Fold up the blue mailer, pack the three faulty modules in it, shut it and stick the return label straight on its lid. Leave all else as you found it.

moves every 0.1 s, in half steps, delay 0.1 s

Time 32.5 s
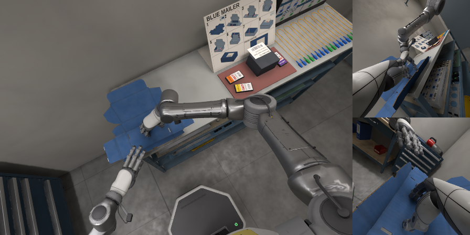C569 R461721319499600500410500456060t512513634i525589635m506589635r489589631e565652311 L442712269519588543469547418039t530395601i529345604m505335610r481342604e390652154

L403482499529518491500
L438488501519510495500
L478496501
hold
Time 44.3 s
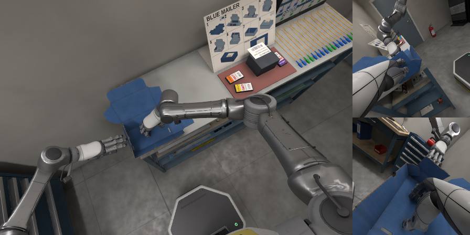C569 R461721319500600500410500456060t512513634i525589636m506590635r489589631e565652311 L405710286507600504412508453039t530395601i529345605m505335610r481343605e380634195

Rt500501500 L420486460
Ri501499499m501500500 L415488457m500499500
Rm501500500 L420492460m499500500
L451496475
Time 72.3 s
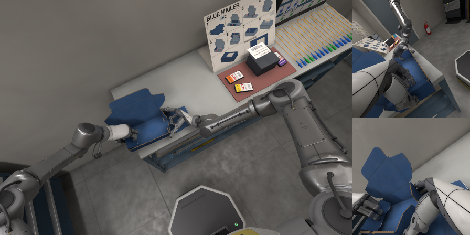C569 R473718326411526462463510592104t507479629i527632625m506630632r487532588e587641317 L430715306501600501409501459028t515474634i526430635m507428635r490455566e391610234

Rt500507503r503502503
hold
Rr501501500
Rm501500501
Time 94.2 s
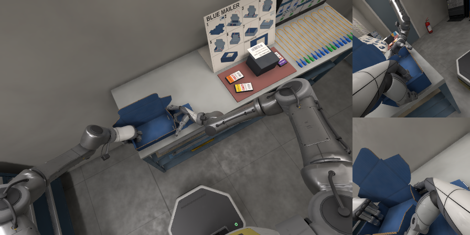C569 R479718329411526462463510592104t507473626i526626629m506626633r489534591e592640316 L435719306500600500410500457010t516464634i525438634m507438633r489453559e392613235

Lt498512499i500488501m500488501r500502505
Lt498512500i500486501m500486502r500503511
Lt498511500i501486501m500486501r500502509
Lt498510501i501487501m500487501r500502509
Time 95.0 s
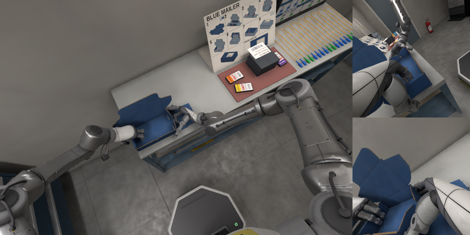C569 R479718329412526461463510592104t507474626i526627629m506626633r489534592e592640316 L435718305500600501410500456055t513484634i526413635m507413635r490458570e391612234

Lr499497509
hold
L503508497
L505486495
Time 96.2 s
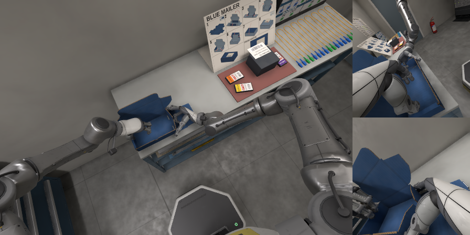C569 R479718329411526462463510592104t507474626i526627629m506626633r489534591e592640316 L448704309499600500413499451056t513485634i526413636m507413635r489456572e394599239

L513500503
L499500496500500498500
hold
hold
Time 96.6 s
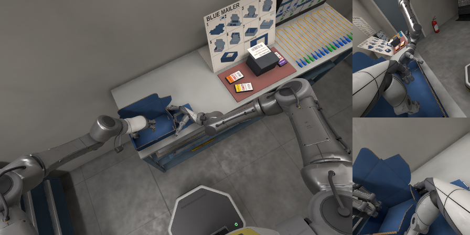C569 R479718329411526462463510592104t507474626i526626629m506626633r489534591e592640316 L451704311500600500414500449056t513485634i526413636m507413635r489456572e396599242

R502494500 L516514498
R506486501 L531530499500498500500
R521482511 L537536499
R542482521 L539534499502496501500
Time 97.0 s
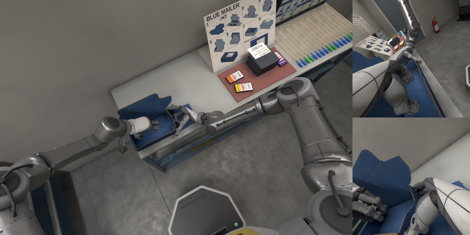C569 R480716330411526461463511592104t507474626i526626629m506626633r489535592e593639317 L455709311500600499414500449056t513485634i526413636m507413635r489456572e398602244

R563480524e543476498 L538534497
R576476516502498500500e551466498 L535532493500498500500
R574484482512492489500e551460498 L528520487
R562498444522486480500e541458500 L515506478502502500500
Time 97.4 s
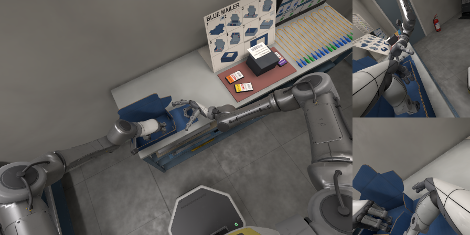C569 R494712334412528461462510592104t507475627i526625629m506626633r489535592e602633316 L463716311500600499415499447056t513485634i526413636m507413635r489456572e402608247

R556502425525484477500e532454503 L510498473502508500500
R554504419527482475500e522452505 L507498471500514500500
R554504419526482473500 L509498469500518500500
R554506419526482473500 L511498469500520500500
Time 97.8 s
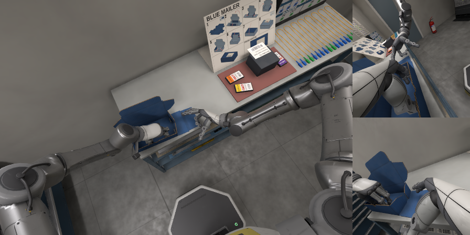C569 R507714318424550459453500588104t507475627i526625629m506626633r489535592e611623317 L466716305500600500412500453056t513485634i526413636m507413635r489456572e401609246

R556506418527480475500 L511500470500518500500
R556506418525480475500 L508500475500514500500
R554506419524480473500e483462514 L495500495
R554506419526480473500e475468516 L480502517500496500500
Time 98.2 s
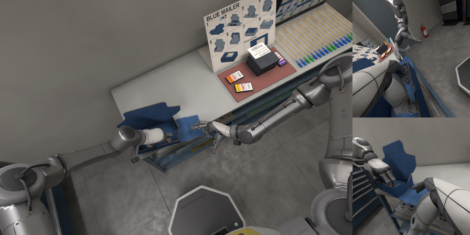C569 R520716301440571463442494581104t507475627i526625629m506626633r489535592e612614318 L468716300500600500407500464056t513485634i526413636m507413635r489456572e401608246

R554506419526482473500e471478515 L460506522500484498500
R554508419526482473500e470490513 L447510517500476500500
R554510419528480473500e483506506 L441512512500472500500
R554518425530480470500e490524500 L445512511500472500500
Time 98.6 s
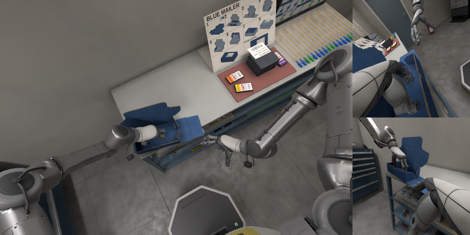C569 R533718285460587472430490571104t507475627i526625629m506626633r489535592e608609320 L459718305500600500412500453056t513485634i526413636m507413635r489456572e399610244

R544536460532480472500 L468506506
R531556499534480471500e461538508 L490502500502494501500
R522570521536480471500e460544506
R517568529535482473500 L500500500500500500500
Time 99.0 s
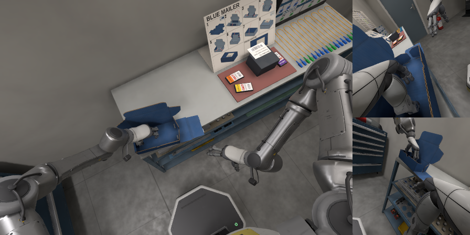C569 R543728280483598492419490558104t507475627i526625629m506626633r489535592e604616321 L453720307500600500418500443056t513485634i526413636m507413635r489456572e396612240

R511540518523488484500 L501498498
R503510505509496494500
hold
R501498496
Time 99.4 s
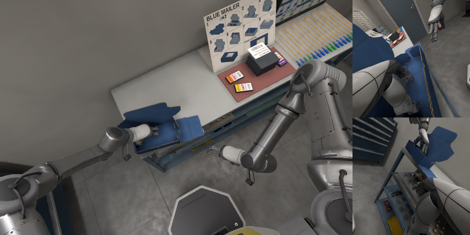C569 R545736284493600504414492550104t507475627i526625629m506626633r489535592e598622321 L453720307500600500417500444056t513485634i526413636m507413635r489456572e396612240

hold
hold
Rt500504502i500502499
Rt504527510i500506497m500507498r500503507
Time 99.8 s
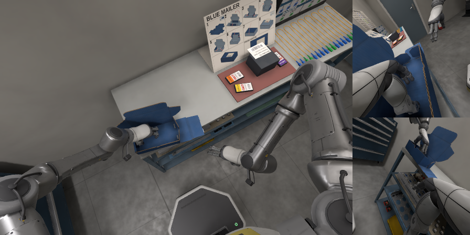C569 R545736284493600504414492551104t507475627i526625629m506626633r489535592e598622321 L453720307500600500417500444056t513485634i526413636m507413635r489456572e396612240

Rt510568510i501516489m500521492r499527531
Rt517601492i502525480m499525489r495578538
Rt519600470i502524479m499530481r493605513
Rt514566469m499518487r493593483
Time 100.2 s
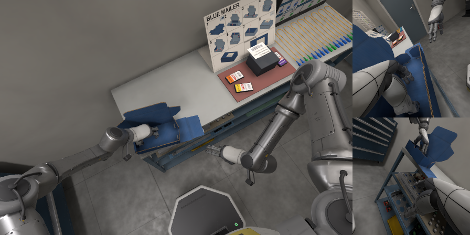C569 R545736284493600504414492551077t519553634i527643617m505649624r486583632e598622321 L453720307500600500417500444056t513485634i526413636m507413635r489456572e396612240

Rt507531478i501507492m499512489
Ri501505495
Rt502507493r500506494
L497498497
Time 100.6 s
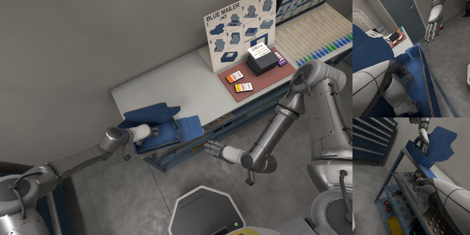C569 R545736284493600504414492551043t529600606i529654607m504665611r481654607e598622321 L453720307500600500417500444056t513485634i526413636m507413635r489456572e396612240

L493498498
hold
Rt500501499
hold
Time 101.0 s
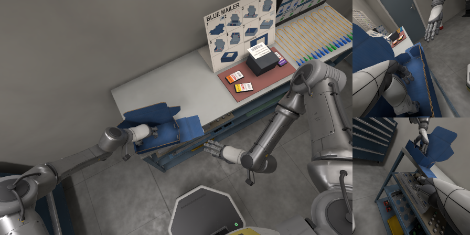C569 R545736284493600504414492551040t530605601i529655604m504665611r481657605e598622321 L452720307500600500417500444056t513485634i526413636m507413635r489456572e396612240

L500498498
R500498500
R509498529500486500500e526472498 L500502498500498500500
R520498567500466500500e547436499 L500512498
R512496575500470500500e526438504 L501516498
R491496558500486500500e494466508 L500516498
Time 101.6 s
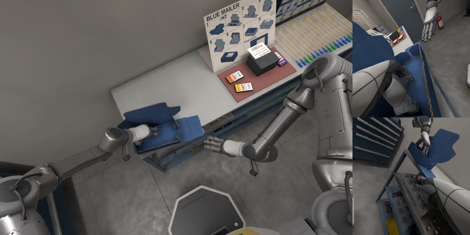C569 R548736293492600503408492537039t530605601i529655604m504665611r481657605e603616321 L452721307500600500418500443055t513485634i526414635m507414635r489456572e396613240

R474498537e478486510 L497516497
R472498527e475494508 L497516495i500498500
R479486515e483484508 Lm500498501
R485468506m499502498 Li500497501
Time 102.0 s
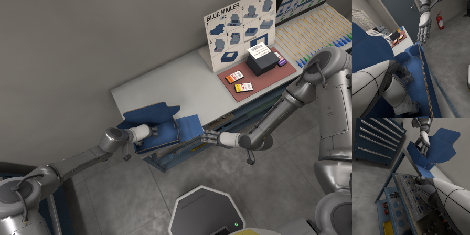C569 R543735301492600503406492534039t530605601i529655604m506664612r481657605e601611323 L452721307500600500418500443055t513485634i525415635m506414635r489456572e396614240

R488450511500492500500 Lt500500501m501498501
R488438528500478500500m499502498 Li501497501
R479436542500470500500m499502498 Lt500499501m501497501
R470438546500468500500 Li501496500
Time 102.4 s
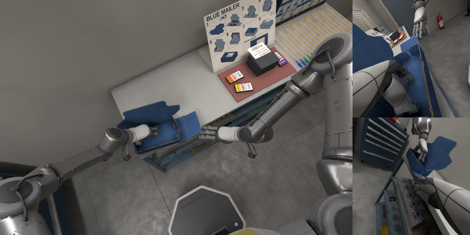C569 R541724305492600502403491524039t530605601i529655604m505665611r481657605e600601324 L452721307500600500418500442054t513485634i525415636m507414635r489456572e396614239

R460446547500468500500m499502497
R451452545500468500500i499500500m499501498
R447462538500470500500
R446472530500470500500i496500500m500503496
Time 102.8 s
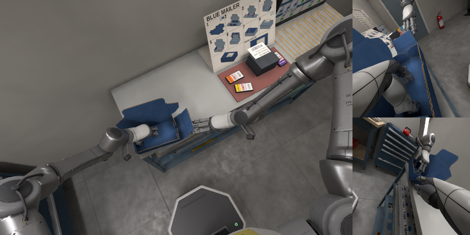C569 R532714314491600500400491499038t530605601i532655605m504664612r481657605e598588324 L452721307500600500418500442056t513485634i525412635m507413635r489456572e396614240

R447482521500472500500i495500500
R448490517500476500500i494499500 Lt500501500i501500500
R465494509498484500500i499500500m500503497 Li501501500
R484496502i501500500m500502498
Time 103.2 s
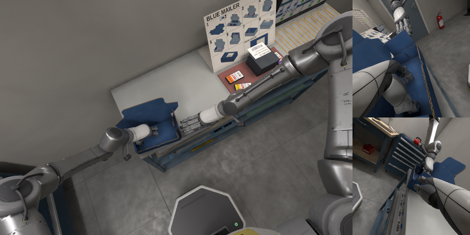C569 R521711319492600498403491479039t530605601i527655604m504666609r481657605e595588325 L452721307500600500418500442057t513485634i526411635m507413635r489456572e396614240

Lm500498501
R500498498 Li500502501
Rm501501499
hold
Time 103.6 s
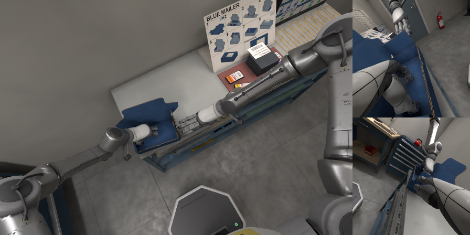C569 R521710319491600498403491478040t530605601i529655604m504667609r481657605e595589325 L452721307500600500418500442057t513485634i526412636m507413635r489456572e396614240

Rm500499501 Li500502500
Rt497488512i500494508m500496505r500497503 Li500503500m500498501
Rt490456531i499482518m501483515r501474518
Rt483419535i497466526m502468521r504418519
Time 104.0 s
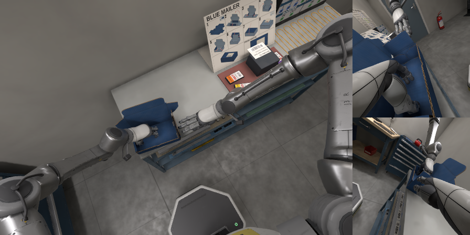C569 R521710319491600498403491478043t529599607i529652608m504664612r481655607e595589325 L452721307500600500418500443057t513485634i526412636m507413635r489456572e396614240

Rt483406522i497466522m502458519r507394480
Rt487424505m502466512r507417451 Li500504500
Ri499488505m501479505
Rt497481496m500488501 Lt500500499i500504499
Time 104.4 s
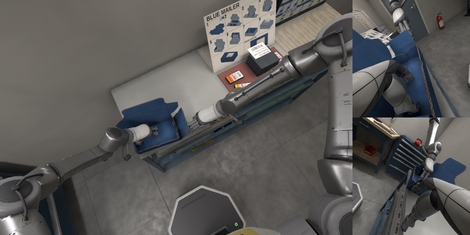C569 R521710319491600498403491478100t510502636i526616633m507619635r488544587e595589325 L452721307500600500418501443057t513485634i526412636m507413635r489456572e396614240

Rm500495500r501499493
Rm500499500r500501495
R476486510500494502500t500502500i500493501m500498500 Lt500499500i500504500
R439460536498484509500t501506501i500490501m500494500r500501497
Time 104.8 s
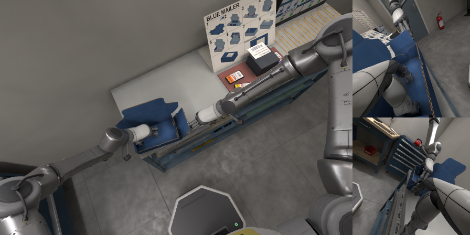C569 R520710319491600498403491478104t509490633i525613635m507612636r489543573e595589325 L452721307500600501418501443056t513486633i526414635m507413635r489456572e396614239

R429452540497484511500t501509501i500488501m500491500 Lt500499501
R448468517498492509500t502510500i500489500m500490500 Lt500499501i499503500
R459482493499498506500t502510500i500489500m500489500
R464490488499502506500t501509500i500490500m500489500 Lt500498501i499502500
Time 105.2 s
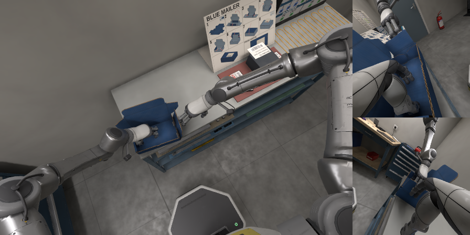C569 R508703325485599495406484469082t510501634i525598636m507601636r489544571e599596324 L452721307500600501418500443056t513486634i526414635m507414635r489456572e396614239

R468492487498502507500t501509500i500490500m500489500 Lm501497501
R472496488498500507500t502510500i500489500m500490500
R475498492498500507500t502509500i500489500m500490500 Li500501500
R477498491498500507500t502509500i500489500m500490500 Li500500501
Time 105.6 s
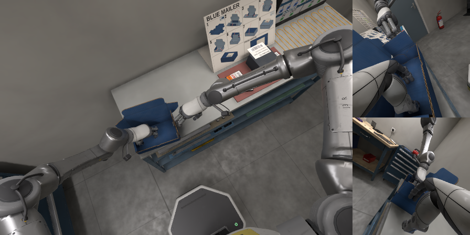C569 R501701323481598494407480470057t512513634i525584636m507586636r489544571e597598325 L452721307500600500418500443055t513484634i525415635m507413635r489456572e396614240

R479500491498500509500t502510500i500489500m500490500 Lm501498502
R479502491498500509500t502510500i500494500m500490500e498532499
R482504492498500509500t502510500i500495500m500495500 Li500499500
R482504492498500507500t500502499i500497499m500498499 Li500498500
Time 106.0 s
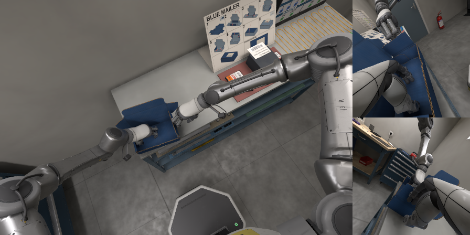C569 R496701321475596492408473470033t514524634i525573636m507572635r489544571e597603325 L452721307500600501418500443054t513485634i525416636m507413636r489456572e396614240

R482504494498500507500t501514496i499490497m500493497r500500498
R482506494498500509500t502527491i498485495m499486495r500500497 Lt500500499i501498500m500498501
R484508494498500509500t503533488i498483494m499485494r500500497 Li501497500
R486508493498500509500t501522492i499490497m499491497r500500497 Lm500499501
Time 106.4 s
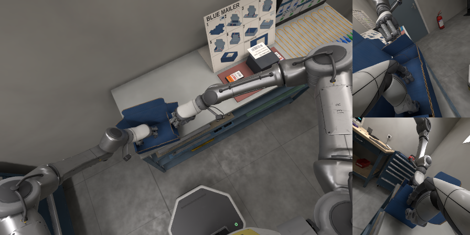C569 R493703320469595490410467471001t518544629i524561632m506561631r489544569e598610324 L452721307500600501418501443055t513485634i525415636m507413635r489456572e396614239

R488506495498500509500t496482507i502511504m501514506r500500503
R488506495496500509500m501520508 Li501496500
R488508495496500509500i501510503m502522508
R489508497498500509500m501516504
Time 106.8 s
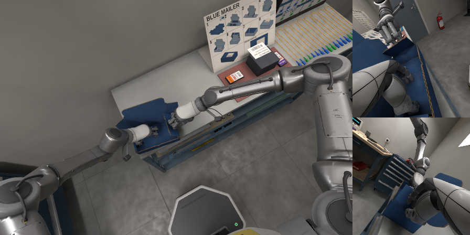C569 R490704319463592488412461472016t516534634i525566634m506568634r489544571e601618321 L452721307500600501418501443055t513485633i526414635m507413635r489456572e396615239

R488508495498500507500i501505501m501512503 Lt500500501
R488508493498500507500i501505501 Li500497500
R490506494498500507500i500503500m501507502
Ri499500500m501504502
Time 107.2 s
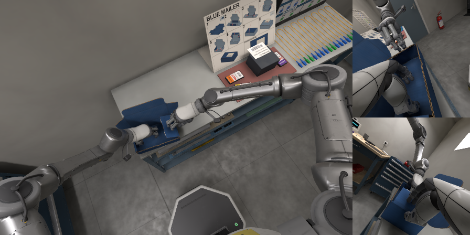C569 R488705318458590486415455472028t515530635i526572636m507576636r489544571e602626319 L452721307500600501418500443057t513485634i526412635m507413635r489456572e396614239

Ri500498500m500502502
Rm500500501
Rm500499500 Li500501500
Rm500498500
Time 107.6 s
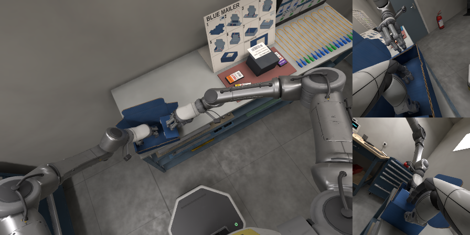C569 R488706318456589486415454473028t515530635i526571636m507577637r489544571e603628318 L452721307500600501418500443057t513485634i526411635m507413635r489456572e396614240

R493504498m500497500
R488510495m500496500 Lt500499500i500502500
R484514494501500496500m499496499
R484516494505500486500m499497499 Li499502500
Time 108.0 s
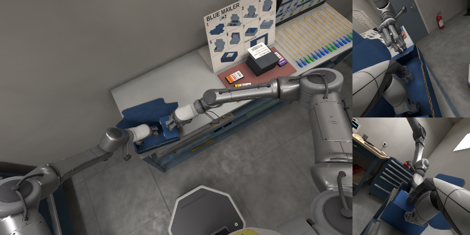C569 R487707318457589486415454473026t515530635i526570636m507573637r489544571e602629318 L452721307500600501418500443057t513485634i526412635m507413635r489456572e396614240

R484518492508500475500
R484518492509500469500t500502499m500499499 Li499502500
R484518492510500465500t501504499 Li500502500m501498501
R486520495512500464500t501506499
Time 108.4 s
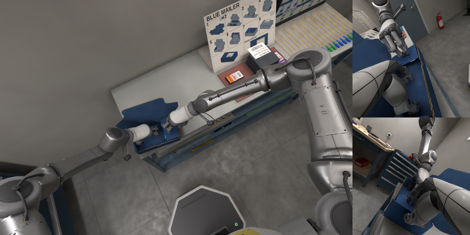C569 R485711317473596491409471471028t514526635i526570636m506570635r489544571e588615325 L452721307500600501418500443057t513486634i525412635m507414635r489456572e396614240

R489522498512500464500t501508499 Li500502500
R491524498512500466500i499497499 Li500503500
R494520499510500475500t501511498i499495499m500498500r500500498
R496512501t502515497i499494499m500496499r500500497
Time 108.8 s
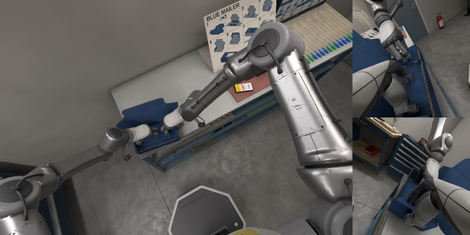C569 R484715317496600499405496469029t514525635i526570635m507571635r489544571e557592327 L452721307500600501418500443056t513485634i526413635m507413635r489456572e396614240

R498504500503500495500t501515497r500500497 Lt500499500
R500502500t501513497i500498499m500498499r500500497
Rt500509498m500501500r500500497
R496502499t500506499i500499500r500500497
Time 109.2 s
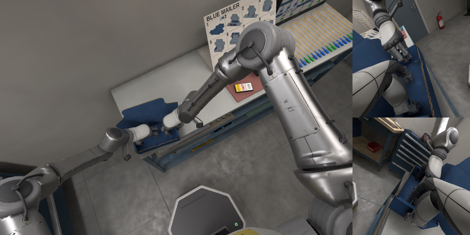C569 R484716317500600500405500470024t515528634i526568635m507568634r489544568e549589325 L452721307500600501418500443056t513485634i526414635m507413635r489456572e396614240

Rt500505499i500499500r500500497
Rt500508499r500501498
Rt500508498r500501498
Rt500508499
R500502500t501519495i499494498m500495498
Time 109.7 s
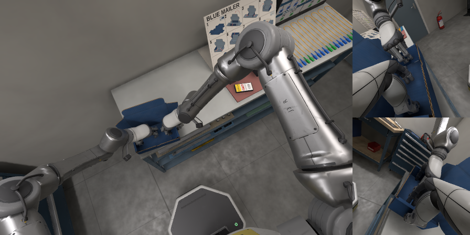C569 R484716317500600500405500470025t515527634i526568635m507569634r489545564e548589325 L452721307500600501418500443056t513485634i526414635m507413635r489456572e396614240

R504506501t503532489i498487496m499489496 Li500501501
R507504502t505542482i497481493m499484493r500501499
R502498501t504539483r500501498
R502494500t503537483i497482493m499485493 Lt500498501
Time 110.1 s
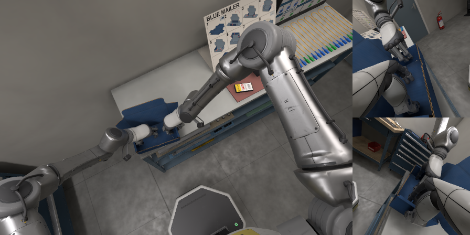C569 R486716318500600500405500470015t516534633i525564634m506565633r489545563e549589325 L452721307501600501418501443056t513485634i526414636m507413635r489456572e396614239

R500492500t503537483r500501498 Lm500499501
R500488500t503535484m500487494
R500486498t502535484i497485494m500488495 Li499500500
R498486499t502534484
